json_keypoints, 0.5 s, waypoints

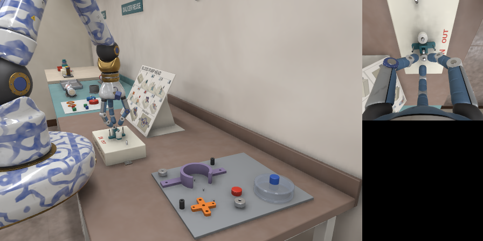R 345 260 103, 0 0 -100, -86 51 0, 23, tips 0 -18 146, 18 10 146, -17 10 146. Base. Camera 135 -679 411, 43 85 -31, 89 -46 -2
{"arm": {"points": [344.8, 260.1, 222.6, 363.0, 249.2, 102.6, 326.4, 271.1, 102.7], "thumb": [0.0, -18.4, 146.3], "index": [17.5, 10.3, 146.1], "middle": [-16.6, 9.8, 146.4]}, "base": [0.0, 0.0, 0.000]}

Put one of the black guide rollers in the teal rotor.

{"arm": {"points": [427.4, 152.7, 228.9, 437.8, 133.1, 108.9, 417.3, 172.8, 108.9], "thumb": [0.0, -20.5, 146.3], "index": [17.1, 10.3, 146.1], "middle": [-17.6, 9.8, 146.4]}, "base": [-0.1, 0.0, 0.000]}
